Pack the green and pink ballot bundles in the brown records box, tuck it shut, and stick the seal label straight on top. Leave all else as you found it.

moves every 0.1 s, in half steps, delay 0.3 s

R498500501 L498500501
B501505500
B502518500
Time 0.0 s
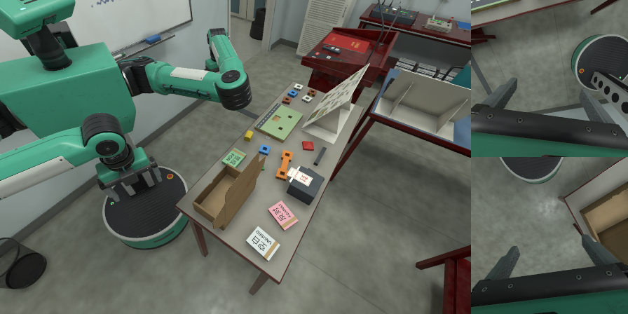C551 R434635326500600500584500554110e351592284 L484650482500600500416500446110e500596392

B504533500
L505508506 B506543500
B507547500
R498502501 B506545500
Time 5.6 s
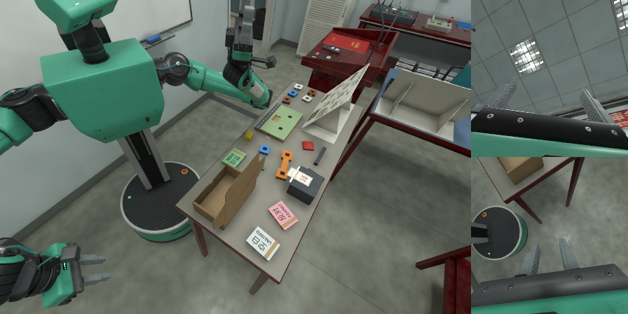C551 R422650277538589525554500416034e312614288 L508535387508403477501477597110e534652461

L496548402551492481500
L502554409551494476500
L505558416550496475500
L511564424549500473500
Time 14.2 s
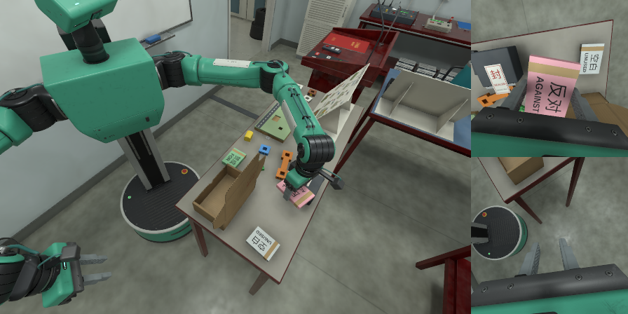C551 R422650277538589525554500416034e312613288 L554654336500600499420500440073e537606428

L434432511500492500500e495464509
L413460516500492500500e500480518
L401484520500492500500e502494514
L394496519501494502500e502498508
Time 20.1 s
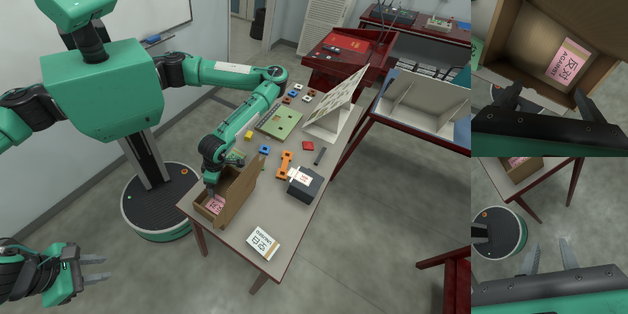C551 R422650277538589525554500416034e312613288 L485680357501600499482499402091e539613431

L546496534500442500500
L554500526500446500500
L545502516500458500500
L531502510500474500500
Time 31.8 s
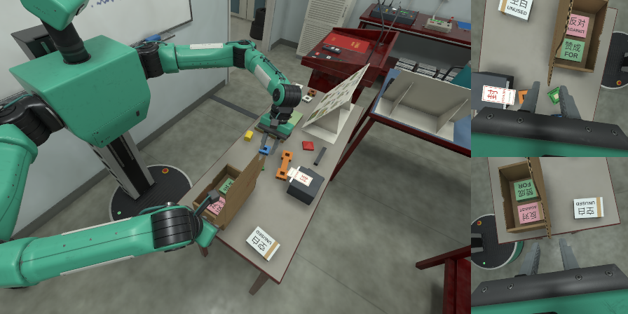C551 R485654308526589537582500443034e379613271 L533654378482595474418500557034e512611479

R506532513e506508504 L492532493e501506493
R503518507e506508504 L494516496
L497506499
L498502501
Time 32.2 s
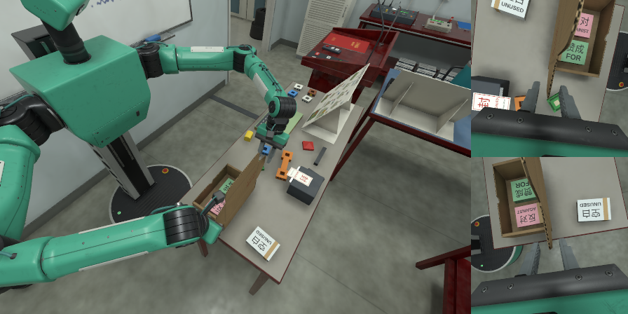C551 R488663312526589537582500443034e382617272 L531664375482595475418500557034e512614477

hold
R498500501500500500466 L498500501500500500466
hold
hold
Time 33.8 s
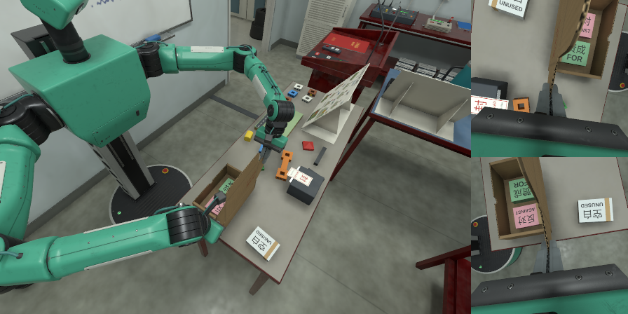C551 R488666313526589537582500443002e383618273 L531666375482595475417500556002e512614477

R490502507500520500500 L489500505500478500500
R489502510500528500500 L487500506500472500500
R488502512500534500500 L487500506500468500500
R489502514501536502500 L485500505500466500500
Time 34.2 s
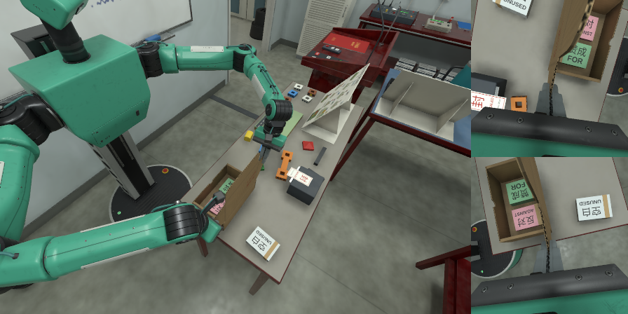C551 R488666313529589535577500437002e381618272 L530666375484595473413500549002e512614479

R489502514501536502500 L484500503500464500500
R490502516501536502500 L486500502500462500500
R490502516501536502500 L485500500500464500500
R492502515500536500500e500482500 L485500500500464500500
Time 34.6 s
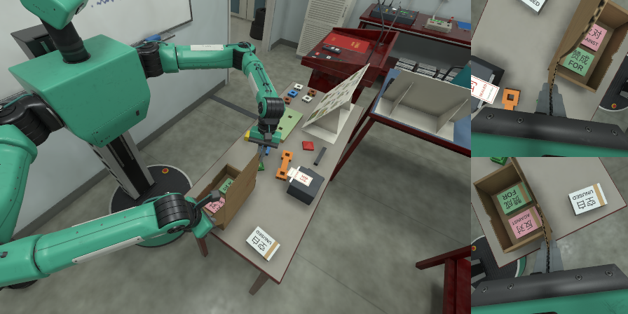C551 R485666316537589527560500420002e377616270 L528666376492595470404500528002e511614483

R492502517501534502500 L485500500501464502500e500492500
R494502516501534502505 L484500499501464502500e501490497
R496502515499536503500 L483500497500464500500e501492493
R497502517499536503500 L483500497500464500500e501490493
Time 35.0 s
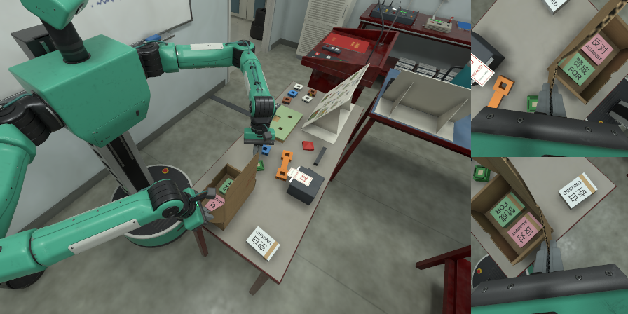C551 R484666319543589516535500406002e376613270 L525666377501595469400500499002e510613486

R498502519500536500500 L485500496500464500500e502492486
R500502518500536500500 L485500496500466500500
R500502518500534500500 L484500494500466500500
R500502518500534500500 L484500494500464500500
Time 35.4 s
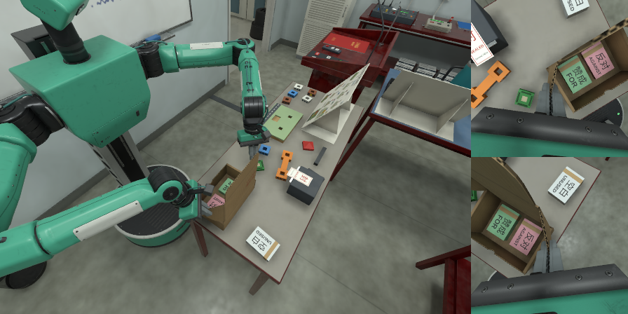C551 R483666322546589503508500400003e379610271 L522666376509595470404500471002e511611485

R500504518499534498500 L484500494499464498500
R498504519496534495500 L482502495496468495500
R497506521495532494500 L482504495493470494500
R497508521495530489500 L481506498491470491500
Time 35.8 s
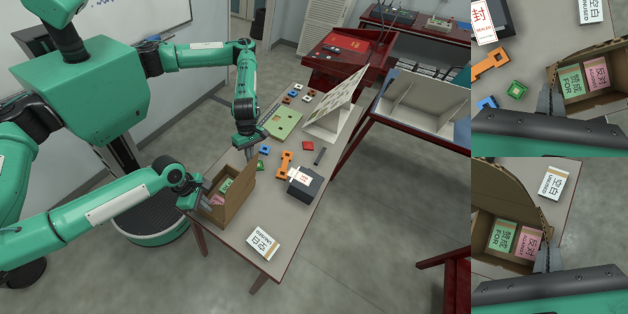C551 R483666325545589491480500402002e385609274 L519666375517595474416500446002e511610482

R494512520493530485500 L478508499488470488500e501500493
R490516522489526481500 L474512501484474485500
R486520522488522479500 L475514503483478482500
R485522520486516475500e524518513 L477518507481484478500
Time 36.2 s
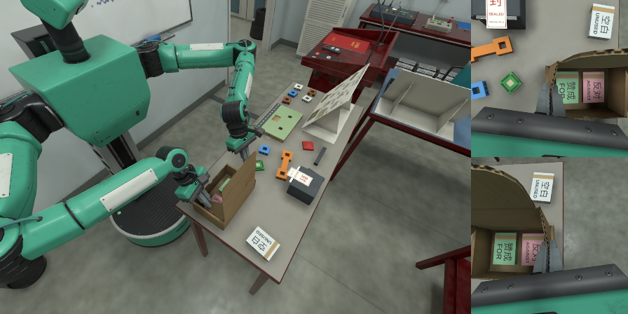C551 R483666329547585476456499410002e391610277 L515667374529592475432501427002e511611480

R484524518484508474500 L477520508480492476500
R482528517484504474500 L479522512482496475505
R482528513482502475500 L479524512484500474500e498528510
R482532513481500474500 L481528511483502473500e496532506
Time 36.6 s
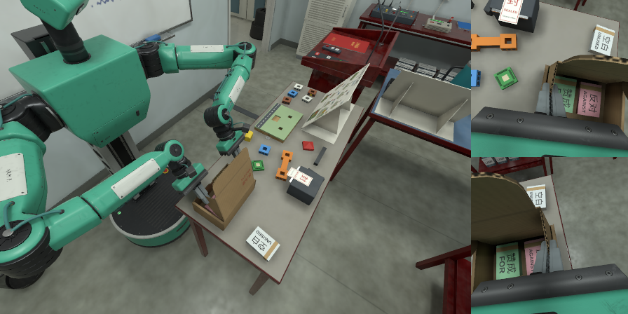C551 R480670334555573460440501420002e397614281 L511670375547583470447499415002e511614480

R484532512482498475500e531506523 L483528510482500475500e495536504
R487530510484498479500e551452538 L484524508485500478500
R491524509489500485500e566418556 L487518506490502483500
R492516506491500491500e551436549 L491514504493502490500
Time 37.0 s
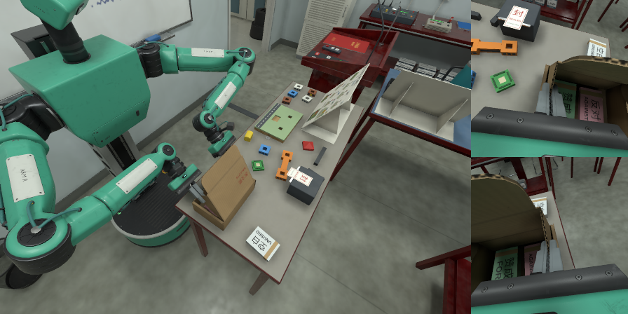C551 R477675336568554450439503421002e401620283 L507675377563566459447497415002e511621482

R495512503494500496500e529466529 L494508501497502495500
R496508500e514488516
Re504496503 L497502499
hold
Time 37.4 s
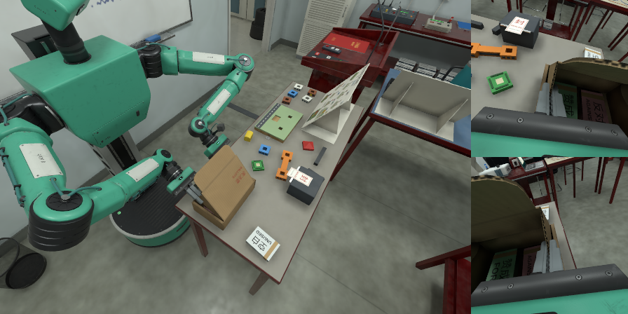C551 R475679338575538446440504420002e412608293 L505679379571552453447496415002e510628483

hold
L497502499500500500517
hold
L497502499503500501500
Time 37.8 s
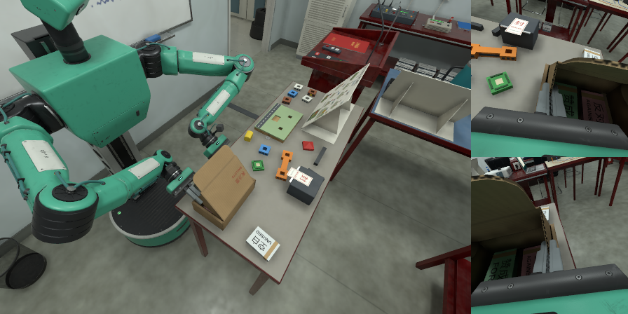C551 R475680338575537445440504420002e414606295 L504679379572551453447496415002e510628483

hold
L496498502
L486490509
L474480519502502499500
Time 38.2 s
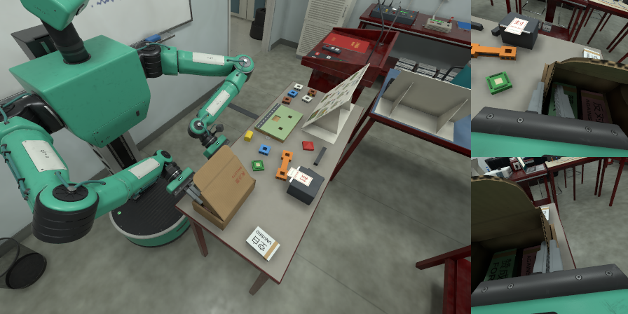C551 R475680338575537445440504420002e414606295 L504679379572551453447496415019e510629482

L466474522507508497500
L465474521515514493500
L472478515522518490500e504466500
L477480513525522488500e504458500
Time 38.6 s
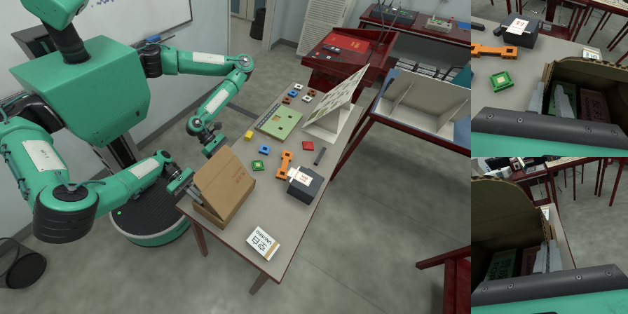C551 R475680338575537445440504420002e414606295 L501677381571552453446497416019e510628483

L479482512526522490500
L479482512524522491500
L480482509524522491500
L480482509525522488500
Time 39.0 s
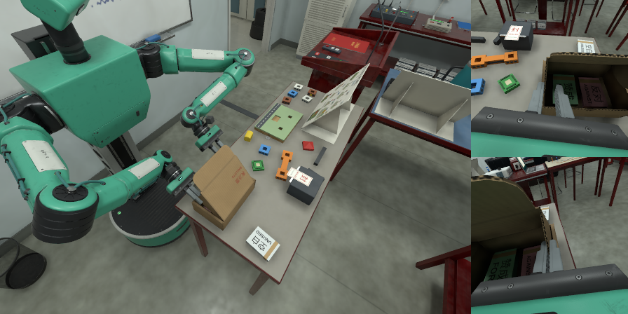C551 R475680338575537445440504420002e414606295 L495671384568554451436513425019e510621484

L482482508525522488500
L481480507526522490503e501458497
L485478500526522490500e500454491
L487476495526524490503e499450489
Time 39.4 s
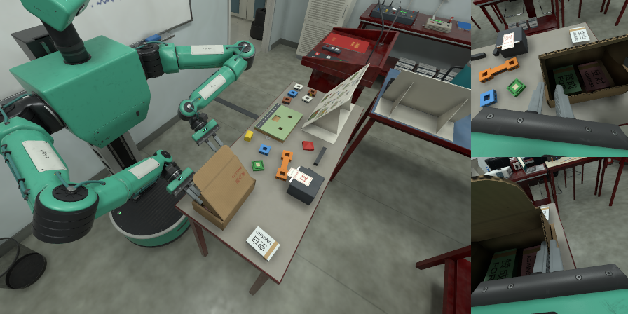C551 R475680338575537445440504420002e414606295 L491667387564558450426532441019e511614485

L488474492524524491500
L489474494524522489500
L488474492525522488500
L488472492526522490505
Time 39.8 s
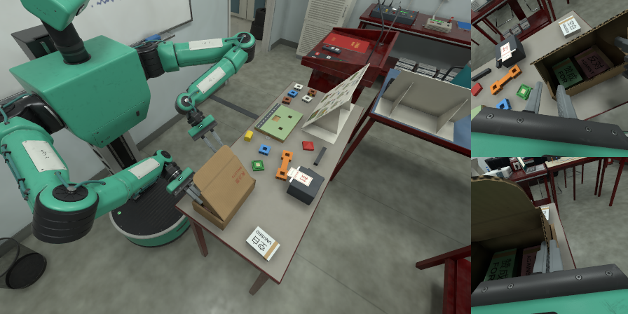C551 R475680338575537445440504420002e414606295 L488662387560563451420548463025e510604484

L489474492524522491500
L493476490524522489500
L497482484525522488500
L501486479526522490500e492460477
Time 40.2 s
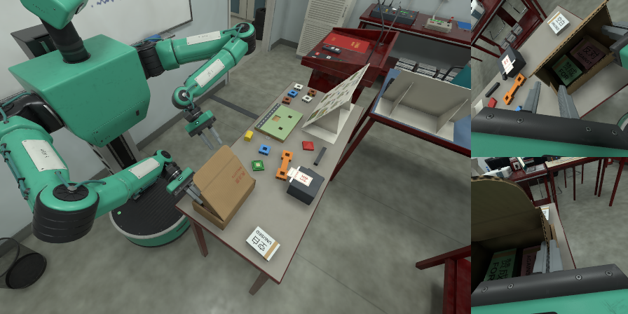C551 R475680338575537445440504420002e414606295 L485656385557568454420559488030e510594480

L505488478524522491500e488460479
L506488480524522489500
L506488480525524488500
L510494478524522489500
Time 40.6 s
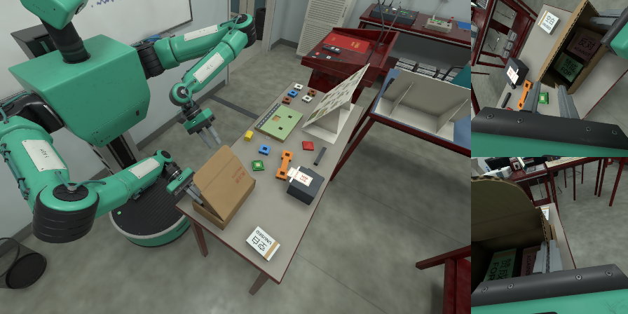C551 R475680338575537445440504420002e414606295 L485651382555572458425565513030e508585476

L522520472516514492500
L537546470507506497500
L535548475504502498500
L524534485500502500500
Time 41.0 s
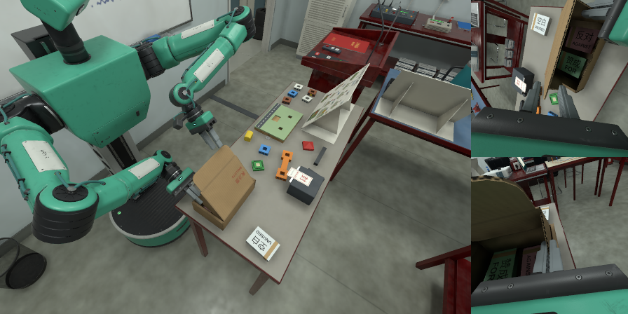C551 R475680338575537445440504420002e414606295 L487649377554575462435566538030e506579471

L510516493
L502506499
hold
hold
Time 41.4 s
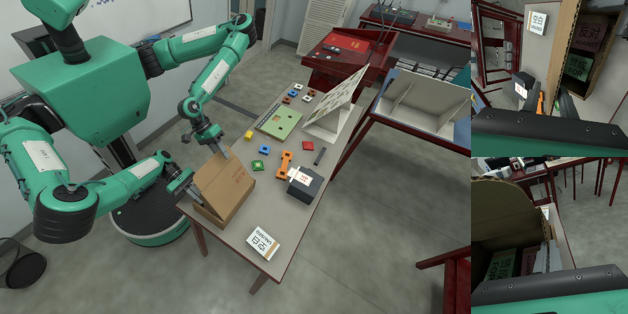C551 R475680338575537445440504420002e414606295 L494658371554576463438565543030e508584467

L498500501500500500469
hold
hold
hold
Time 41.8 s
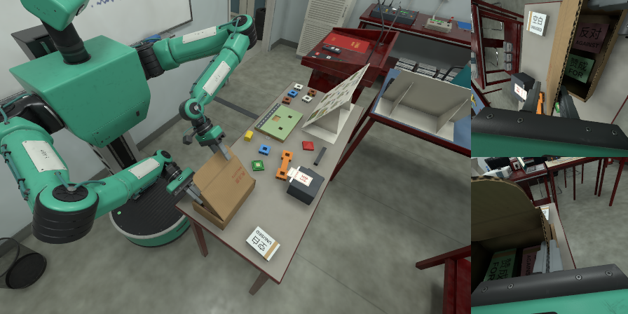C551 R475680338575537445440503420002e414606295 L495658371554576463438565543030e508584467

hold
hold
L498500501495498494505e498496492
L496502502490498487500
L496504502487498482500
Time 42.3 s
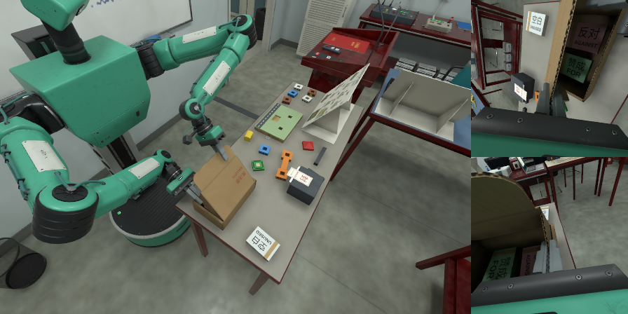C551 R475680338575537445440503420002e414606295 L495658371553576463438565544002e508584467

L495506503485498476500
L496506502480498472500
L496506502479498470500
L496508502479498470500e504530461
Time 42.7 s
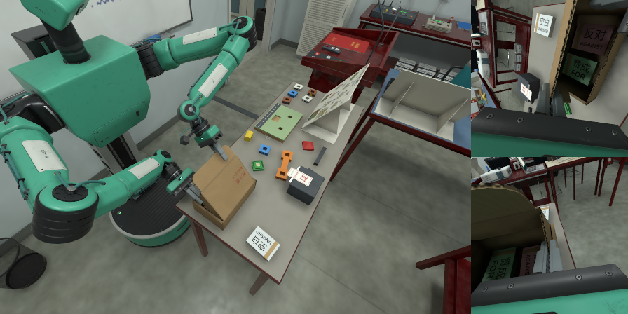C551 R475680338575537445440503420002e414606295 L494659371561567457445575538002e508585466

L496508500479498470505
L496508500479498470500
L497508499479498468500
L498508501479498468500e503558463
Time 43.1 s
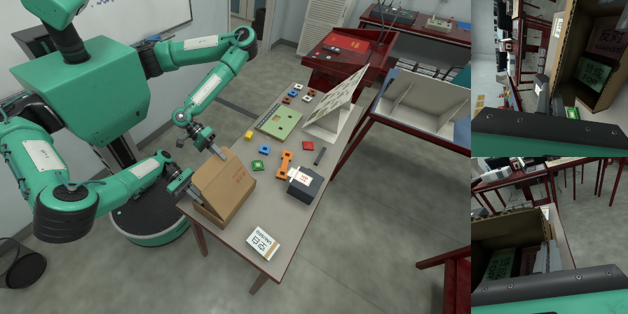C551 R475680338575537445440503420002e414606295 L494660372574544449463590525002e510591460

L498508501479498470500e504568476
L500508500479498470500e504572485
Re499498498 L500508500479498468500e500576487
L499510498479498468500e500572491
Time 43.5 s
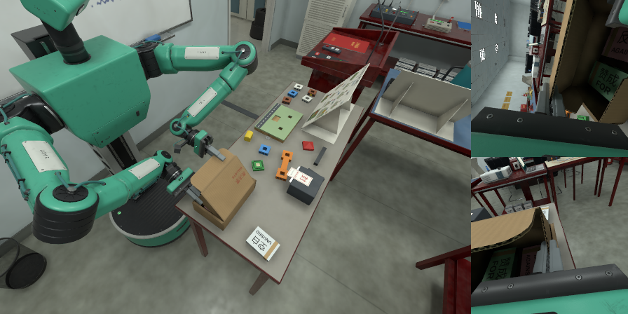C551 R475680338575537445440503420002e414606295 L493662372581518444485598510003e510601452

L501510497479498470500e496566491
L502508499482498471500e494562496
L500508500484498474500e493562503
L500506500486498480500e493554508
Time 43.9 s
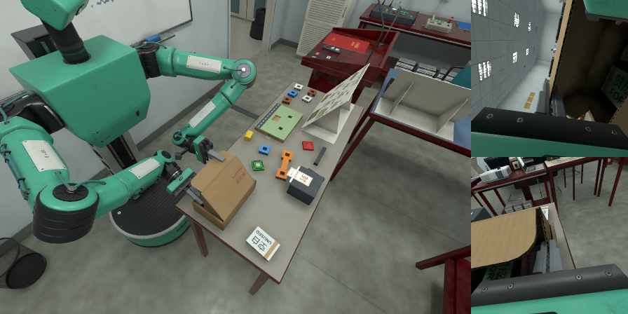C551 R475680338575537445440503420002e414606295 L493663372582490443508600494002e511617450

L502504499491498486500e494536507
L500504500495498494500
hold
hold
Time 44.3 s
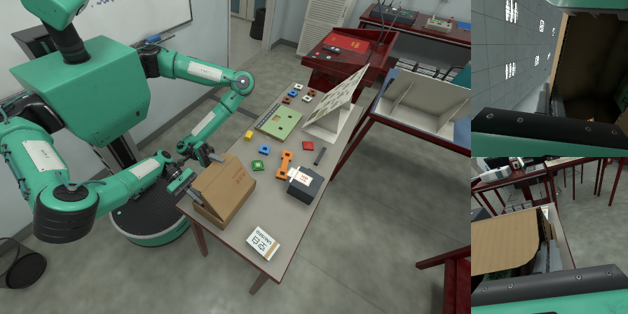C551 R475680338575537445440503420002e414606295 L493664372578470445525595483002e510629451

L500500500504498505510e501504511
L500498500508498512528e503506525
L500496500514498520500e502510537
L498496501518498525521e502514547
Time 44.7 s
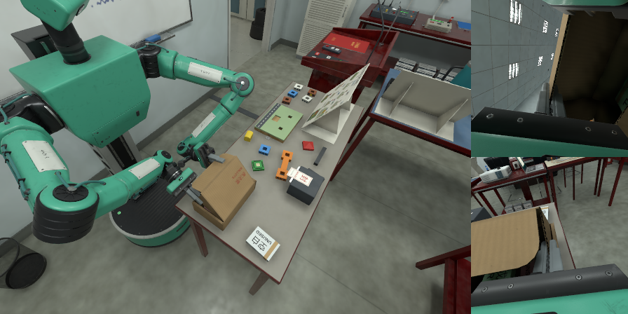C551 R475680338575537445440503420002e414606295 L493664372578468445526595482002e509631451

L495494503520500528500e500516553
L491494504521500530500e500510542
L488494503520500528500e504490522
L487494501520500528503
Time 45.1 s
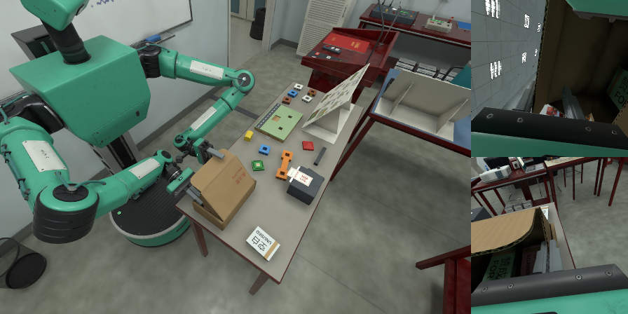C551 R475680338575537445440503420002e414606295 L493663372582488444510599494045e510633459

L486492502521500530500
L484492503521500530500
L482490504521500530500
L478488506521502530500
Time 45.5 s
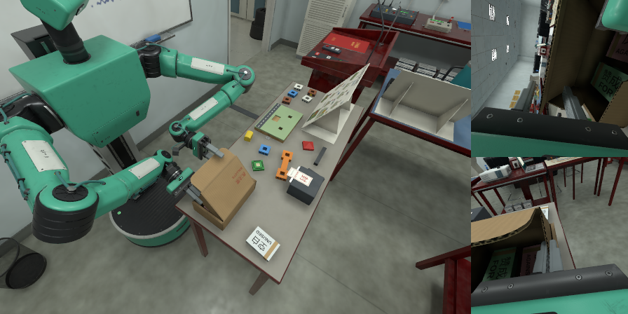C551 R475680338575538445440503420002e414606295 L491662372582516445487599509048e510632465

L475484507521500530500e505470496
L477482507521500530500e503466492
L481478502521500530500e505464496
L489470496521500530500e501468493
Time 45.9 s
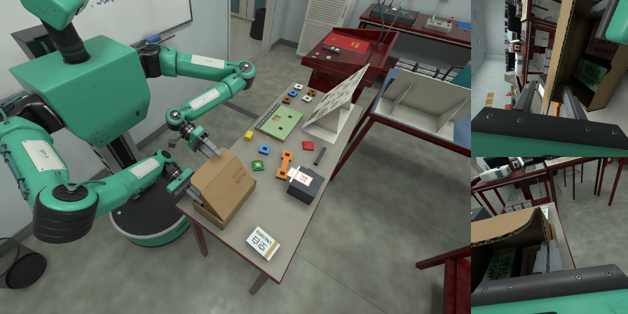C551 R475680338575538445440503420002e414606295 L487659373574543449464590525048e511628467

L502458486521500530500e501462493
L513456476521500530500
L526480466520500528500
L535510462518500525500
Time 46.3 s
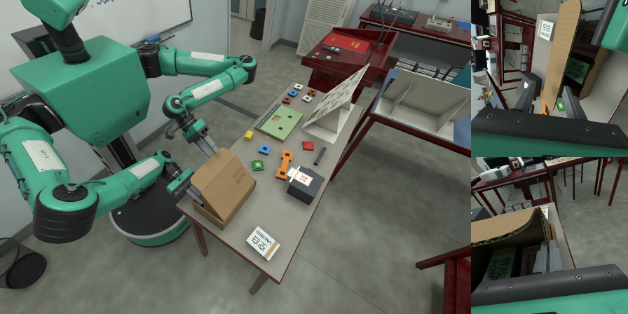C551 R475680338575538445440503420002e414606295 L484653373561567458445574538048e512620465

L523532474513500518500
L506538489505500511500
L496536500
L490530507500500500500
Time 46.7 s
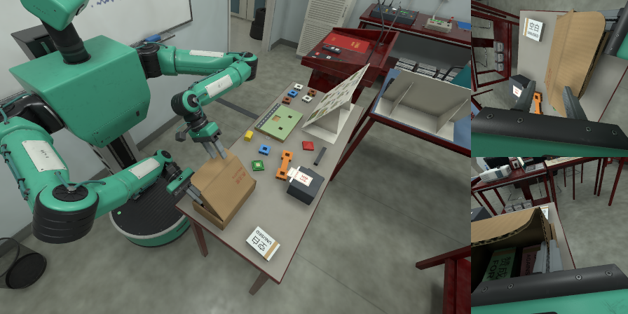C551 R475680338575538445440503420002e414606295 L490650365546583469431556547048e512615462

L492520506
hold
hold
hold
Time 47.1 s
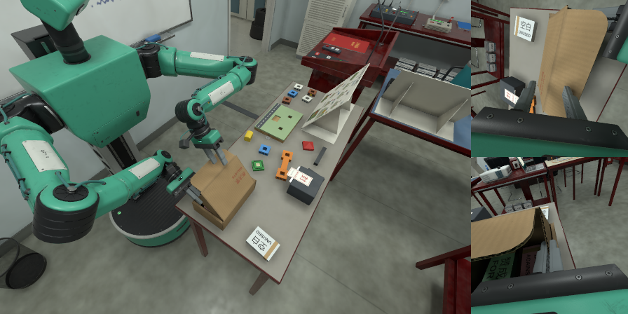C551 R475680338575537445440503420002e414606295 L490657365543585470430553548047e512619461

R500500500500500500517
hold
hold
hold
R490496507
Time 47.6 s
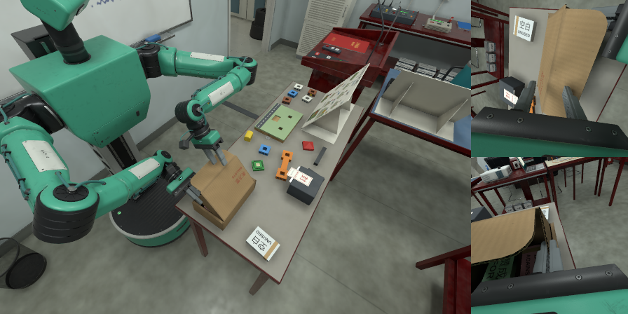C551 R475680338575537445440503420006e414606295 L490658365543585470430553548047e512620462

R474488516
R457482507504500503500
R442480479507500510500e458468462
R453476451514500520500e427444443
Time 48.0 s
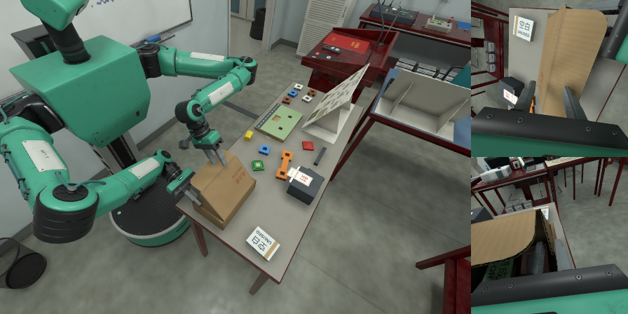C551 R474680339575537445440503420019e414606295 L489658365543585470430553548047e512620462

R482470438521498532500e402426437
R512462441527498538500e401420449
R538456454528498542500e422424470
R558460469531498543512e460442494
